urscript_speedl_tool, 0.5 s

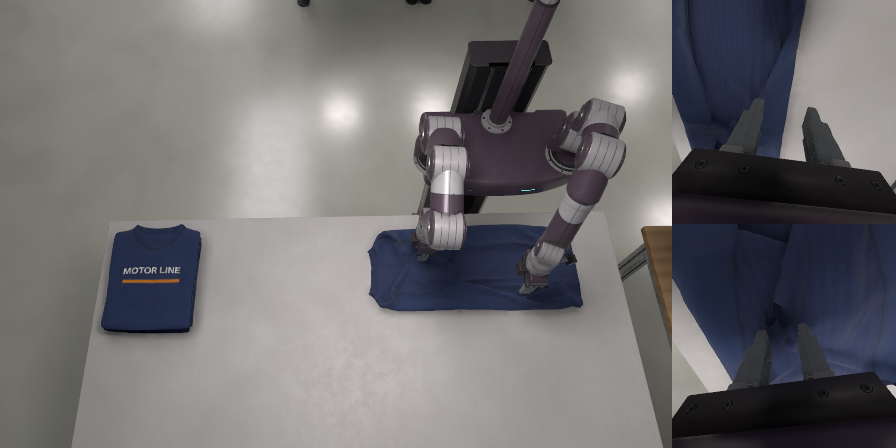R 265 1685 701, 0 100 -4, 1 -4 -100, 33. L 525 1521 543, 0 100 -1, -5 -1 -100, 47. Base. Camera 1732, -1 90 43, 100 1 0

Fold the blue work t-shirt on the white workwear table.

speedl(in_tool([0.000, 0.030, -0.135, 0.06, 0.01, -0.02]), a=5) # right
rq_move(145) # right
speedl(in_tool([0.000, 0.000, 0.000, 0.00, 0.00, 0.00]), a=5) # left
rq_move(129) # left
set_base([0.000, 0.000, 0.000])
